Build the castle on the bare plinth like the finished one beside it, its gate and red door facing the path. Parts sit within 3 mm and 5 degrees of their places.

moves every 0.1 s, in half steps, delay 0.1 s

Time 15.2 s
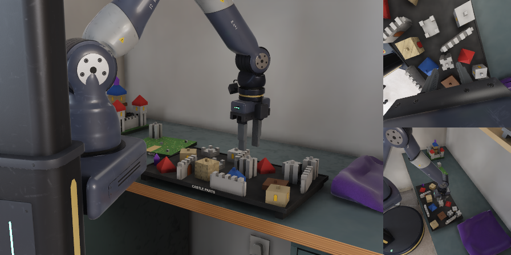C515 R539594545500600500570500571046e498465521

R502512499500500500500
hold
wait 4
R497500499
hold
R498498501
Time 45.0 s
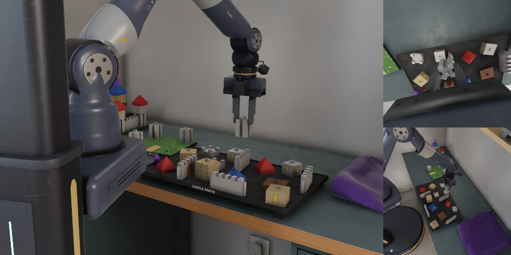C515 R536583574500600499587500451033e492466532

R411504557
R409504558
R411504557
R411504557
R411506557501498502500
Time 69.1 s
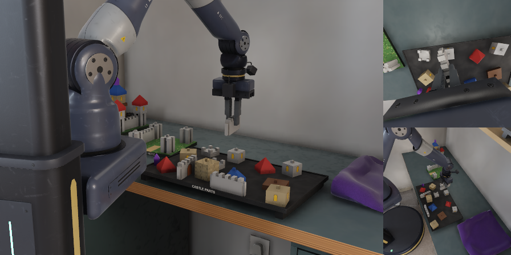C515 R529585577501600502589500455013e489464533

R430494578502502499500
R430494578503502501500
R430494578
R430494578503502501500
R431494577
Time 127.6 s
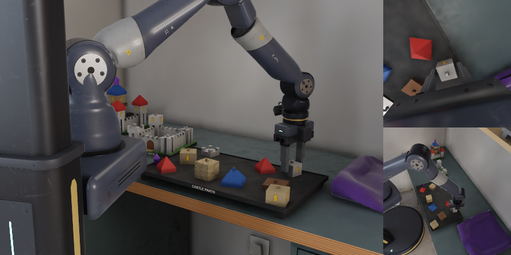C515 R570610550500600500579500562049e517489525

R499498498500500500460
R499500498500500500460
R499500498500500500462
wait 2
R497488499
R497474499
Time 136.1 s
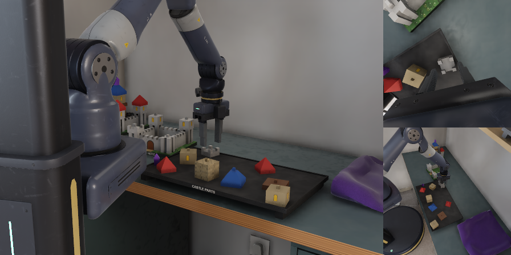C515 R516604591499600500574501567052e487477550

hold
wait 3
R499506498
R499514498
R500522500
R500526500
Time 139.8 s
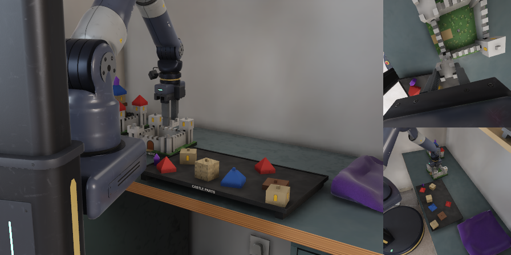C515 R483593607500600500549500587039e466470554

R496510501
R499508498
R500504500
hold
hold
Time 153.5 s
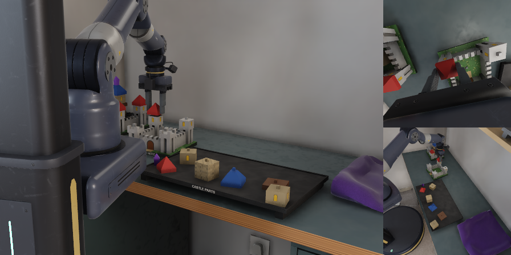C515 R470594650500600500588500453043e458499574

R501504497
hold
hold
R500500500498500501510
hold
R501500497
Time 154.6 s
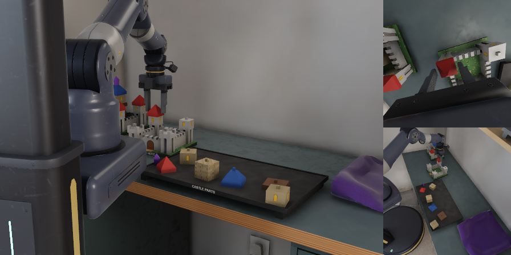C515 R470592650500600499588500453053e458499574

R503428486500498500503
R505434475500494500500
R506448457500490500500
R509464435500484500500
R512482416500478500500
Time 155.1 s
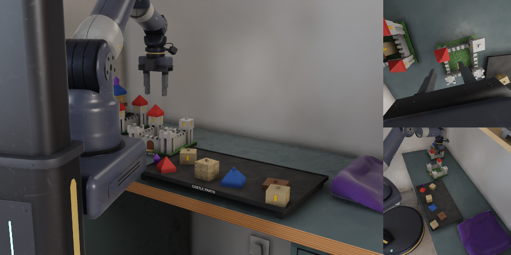C515 R471576643500600499591500458056e458486568

R514500400500476500500
R515510395500474500500
R516514394500472500500
R515516392500472500500
R514516390498474501500
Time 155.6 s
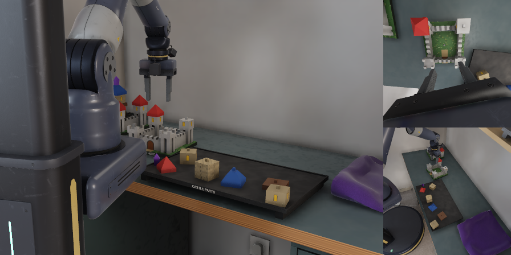C515 R475577617500600500598500481056e459468553

R514516390498474501500
R517518391499472498500
R516516394499472498500
R515516392500472500500
R515518392500474500500
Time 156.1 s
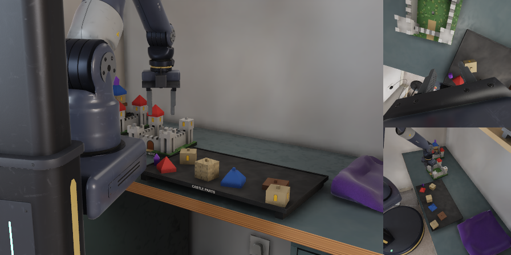C515 R479582588500600500600500506056e462457539

R515520392499474498500
R514526398497474499500
R513538403498476501500
R511548422500480500500
R508552448500486500500
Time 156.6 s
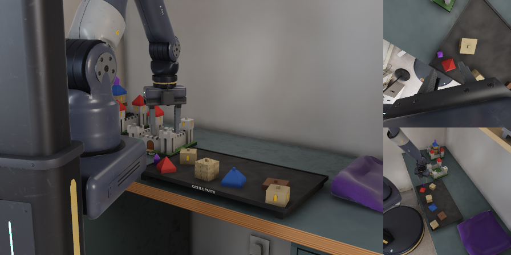C515 R483590561499600500596501529056e466453530

R504550471499492498500
R503544486
R503532493
R501514497500500500500
hold
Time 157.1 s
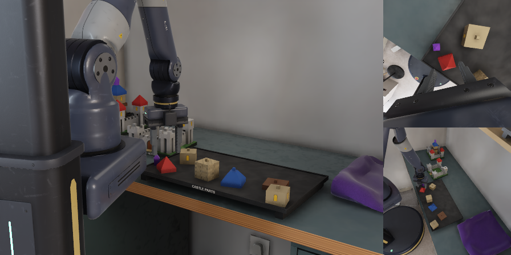C515 R484601555500600500594500534056e473459537

hold
hold
hold
hold
R500500500
hold
R500500500
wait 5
R502528499
R502552499
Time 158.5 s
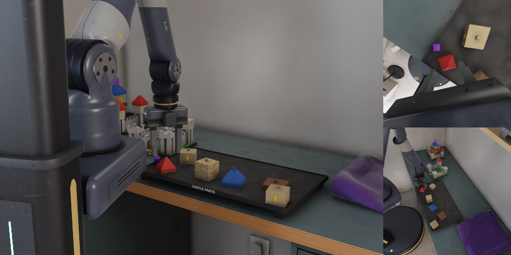C515 R484601555500600500594500534056e473460538

R502544499
R500520500
R499512498
R499514498
R499510498
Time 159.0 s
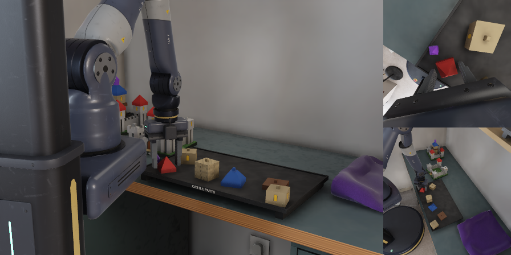C515 R484610555500600500594500534056e478467545

hold
hold
R502500499500500500460
R502500499500500500460
R500500500500500500460
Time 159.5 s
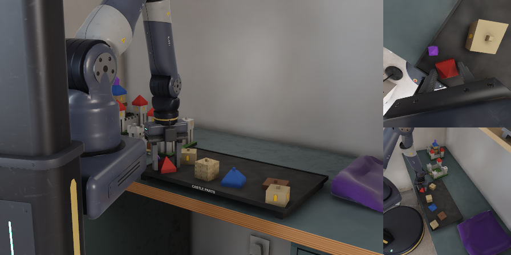C515 R484611555500600500594500534049e478468546

R499500498500500500460
R499500498500500500490
R499500498500500500490
R500500500500500500490
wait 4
R501488497
R501474497
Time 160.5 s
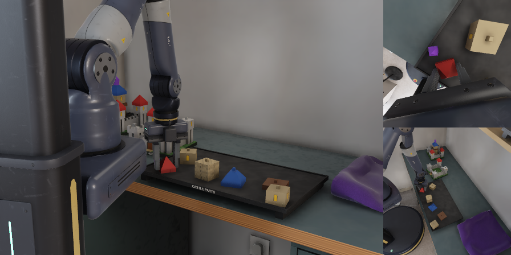C515 R484611555500600500594500534043e478468546

R501452502
R501436509500504500500
R504428527500508500500
R509432548500514500500
R512446570500522500500
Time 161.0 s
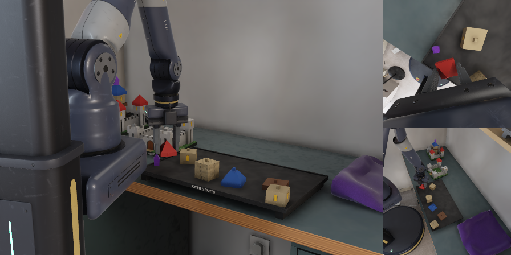C515 R484598558500600500595500532043e472458536

R515460589500528500500
R516472601501530502500
R517482605501530502500
R518486604500532500500
R518488604500532500500
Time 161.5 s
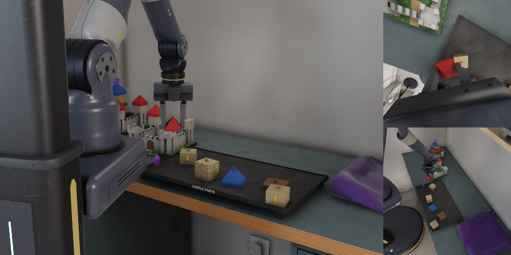C515 R488588582499600499600501507043e468459539

R516488601502530499500
R516486601502530499500
R517486602503532501500
R517488602501532502500
R517490602500532500500
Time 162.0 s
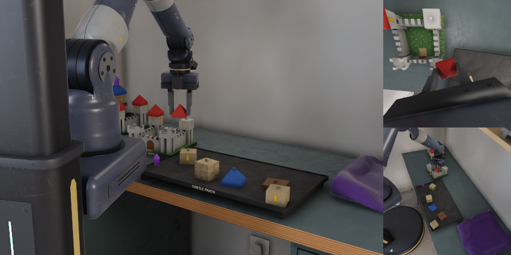C515 R493585610500600499597500478043e469469552

R518494600502530499500
R515504582502524499500
R512514560502518499500
R507514534503510501500
R503512515503504501500
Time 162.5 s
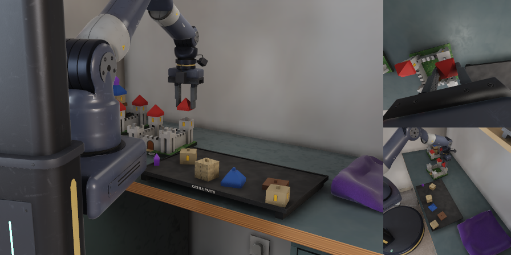C515 R497586634500600499589500454043e472486564

R501508504
R500508500
hold
hold
hold
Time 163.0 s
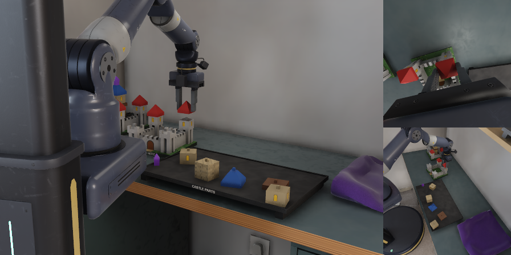C515 R497588636500600500588500453043e472489566

hold
hold
hold
R501496497
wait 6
R499514498
R499526498499502498500
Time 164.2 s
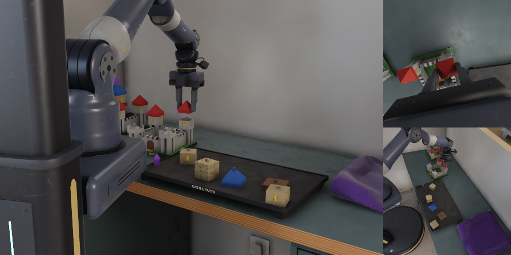C515 R497588636500600500588500453043e472489566

R499528498
R499518498
R501514497
R502510499
R502506499
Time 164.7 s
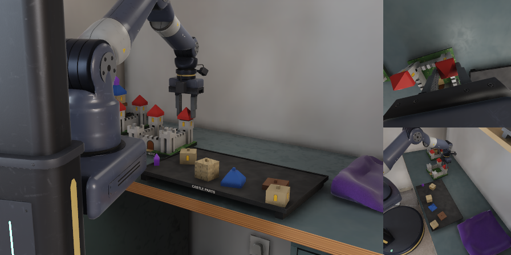C515 R497594636500600499588499452043e472492567

hold
hold
R501502497500500500510
hold
hold
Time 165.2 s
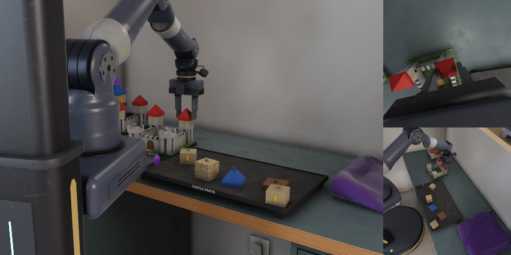C515 R497595636500600499588500452053e472493568

hold
R499488498
R499474498
R501454497
R499434496500498500500
R501428487500496500505
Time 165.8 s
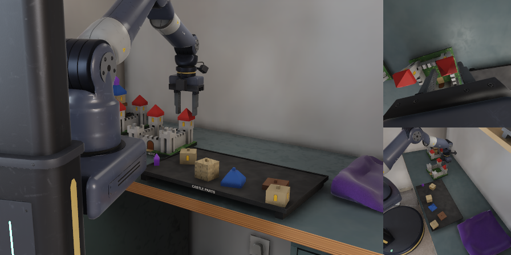C515 R497590636500600499588499452053e472490566

R503434476500490500500
R506448457500484500500
R509462440500476500500
R511478424500470500500
R511494414500466500500
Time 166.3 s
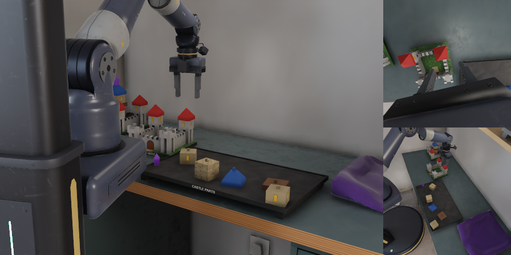C515 R498575627500600500593500464058e471476557

R514504408500464500500
R514508408498464501500
R514510408498464501500
R514512408500464500500
R514512408500462500500
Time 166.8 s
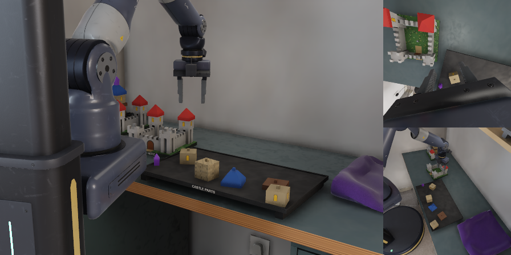C515 R502576603500600500600500496058e472464544

R513512406500462500500
R514510408500464500500
R514510408499464498500
R513512406499462498500
R513512406498462501500
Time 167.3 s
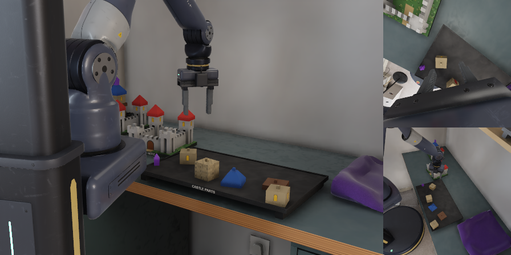C515 R506579578500600500595500530058e474456532

R514512408498464501500
R515514409499464498500
R513524410499464498500
R513538410500464500500
R510546427500470500500
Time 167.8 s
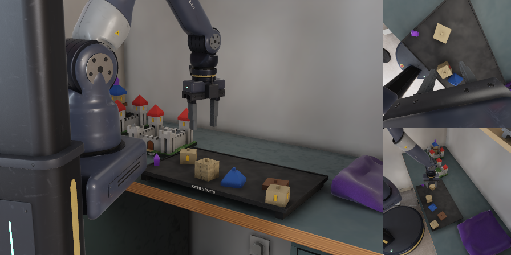C515 R509583554500600500579500561058e477453522

R507550451499480498500
R505546475499488498500
R501542487
R499530496500498500500
hold
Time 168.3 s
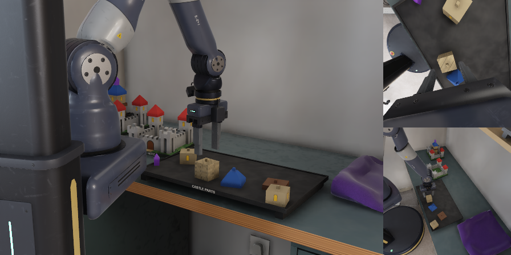C515 R511596542500600500568500573058e487458523

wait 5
R500500500
hold
hold
R500500500
hold
hold
hold
hold
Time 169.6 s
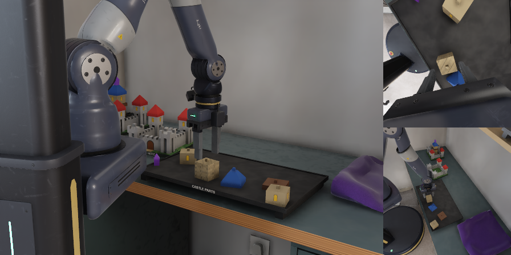C515 R511598542500600500568500574058e488459524

hold
R500510500
R500522500
R499528498
R500528500
R499526498
R500520500
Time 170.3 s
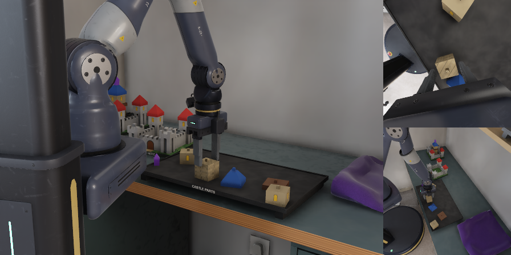C515 R511603542499600500568500574058e492463527

R499510498
hold
R499500498
R500500500500500500460
R500500500500500500460
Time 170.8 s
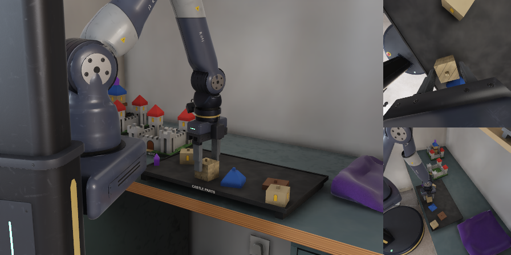C515 R511606542500600500568500574058e494465528

R499500498500500500460
R499500498500500500460
R499500498500500500490
R500500500500500500490
R500500500500500500490
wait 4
R499488498
R499474498
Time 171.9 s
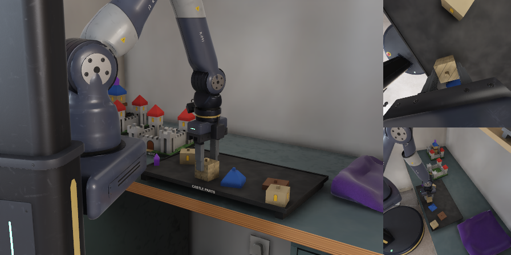C515 R511606542500600500568500574045e494465528

R498452501500502500500
R496434505500506500500
R491430516500516500500
R489438527500524500500
R486454536498532501500
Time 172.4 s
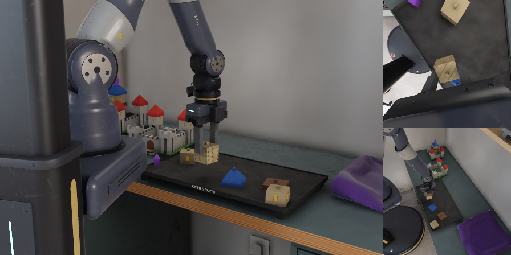C515 R510593543500600500572500570045e484456522

R483472539498536501500
R484484540500538500500
R484492540503540501500
R484496540501540502500
R484498540500538500500
